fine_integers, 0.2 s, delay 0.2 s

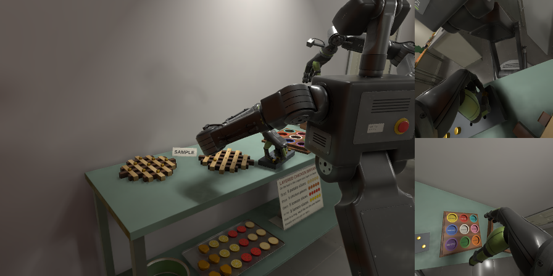R 463 -104 328, 1 0 -100, 100 0 1, 96, tips 15 -12 123, 21 106 124, 4 106 125, -13 107 122, -28 104 102. L 303 132 22, 1 1 -100, 77 64 1, 2, tips 18 -34 106, 18 -57 108, 7 -44 71, -10 -40 63, -21 -39 57. Base. Camera -663 638 484, 92 -21 -32, -22 -98 0
46348,-10393,32780,22174,22179,42,9600,1498,-1203,12307,2111,10564,12424,396,10632,12533,-1253,10667,12163,-2814,10435,10223,30316,13190,2160,13391,28389,127,190,1770,-3357,10576,1836,-5741,10788,669,-4354,7086,-977,-4002,6306,-2087,-3892,5690,0,0,0

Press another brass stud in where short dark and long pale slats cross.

46336,-10389,32785,22174,22178,50,9600,1492,-1200,12307,2112,10562,12425,393,10631,12533,-1256,10666,12164,-2816,10434,10224,30318,13318,4517,13393,28390,126,0,1867,-4230,10176,2042,-4726,10276,672,-4361,6577,-966,-3991,5811,-2056,-3896,5315,0,2,1
